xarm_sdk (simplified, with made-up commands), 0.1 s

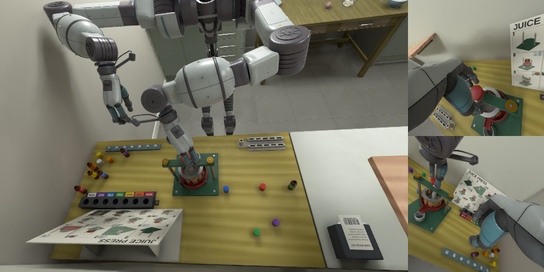R 539 -352 345, -1 0 -100, 100 -2 -1, 40, tips 21 28 153, 34 89 155, 9 88 154. L 709 -109 263, 0 -3 -100, -74 -67 2, 59, tips 21 -18 153, 34 -98 154, 9 -98 154. Base. Camera 1045 54 899, -55 -12 -82, -2 99 -13
right.set_servo_cartesian([538.9, -351.9, 345.4, -179.5, 0.1, 88.9])
right.set_gripper_position(288)
right.move_thumb(20.9, 27.8, 153.2)
right.move_index(33.9, 88.6, 154.6)
right.move_middle(9.2, 88.3, 154.5)
left.set_servo_cartesian([708.5, -109.2, 263.1, 178.9, -1.2, -47.6])
left.set_gripper_position(424)
left.move_thumb(20.9, -18.5, 153.1)
left.move_index(33.8, -98.0, 154.4)
left.move_middle(8.9, -98.4, 154.1)
base.move(0.0, 0.0, 0.0)

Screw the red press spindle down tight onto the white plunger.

right.set_servo_cartesian([539.2, -352.1, 346.0, -179.6, 0.0, 88.9])
right.set_gripper_position(290)
right.move_thumb(21.0, 27.8, 153.3)
right.move_index(34.4, 88.4, 154.2)
left.set_servo_cartesian([708.9, -109.8, 263.1, 179.5, -0.4, -21.6])
left.set_gripper_position(362)
left.move_thumb(20.9, -23.5, 153.1)
left.move_index(33.8, -93.0, 154.4)
left.move_middle(8.9, -93.4, 154.1)
base.move(-0.1, -0.1, 0.0)
